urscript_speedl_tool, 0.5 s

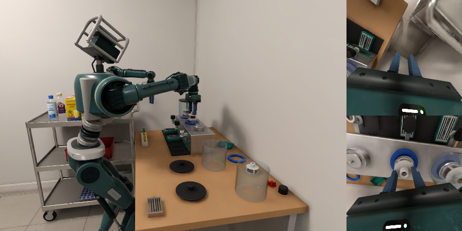R 129 309 1282, 0 100 0, -51 0 86, 38. L -171 292 1551, 0 100 -1, -50 0 87, 22. Base. Camera 504, 0 25 97, 100 0 0

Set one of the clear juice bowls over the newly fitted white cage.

speedl(in_tool([0.008, -0.058, -0.107, 0.00, -0.02, 0.08]), a=5) # right
rq_move(205) # right
speedl(in_tool([0.000, 0.000, 0.000, 0.00, 0.00, 0.00]), a=5) # left
rq_move(204) # left
set_base([0.000, 0.000, 0.000])
